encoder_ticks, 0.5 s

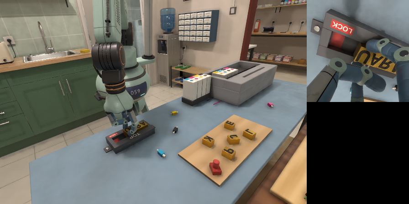R joints 32 34 112 11 27 -126, 372 -244 44, 1 1 -100, 10 99 1, 34, tips 0 29 102, 21 11 147, -21 10 146. Torso joints 282. Base. Camera 802 -419 371, -73 52 -45, 61 79 -7
2413,2441,3324,2170,2360,619,34,0,29,102,21,11,147,-21,10,146,282,0,0,2048

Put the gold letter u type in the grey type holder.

2413,2440,3324,2170,2361,619,50,0,28,102,31,19,145,-31,18,144,282,0,0,2048
